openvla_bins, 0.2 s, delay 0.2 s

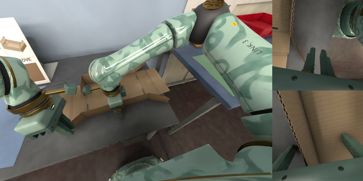R -87 66 427, -1 57 82, -33 -78 53, 109. L -222 131 303, 17 75 64, 29 58 -76, 13. Base. Head -17 54. Camera 399, 0 -58 -81

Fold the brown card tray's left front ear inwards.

128 128 128 128 128 128 254 130 137 136 128 128 128 30 128 128 128 128 128
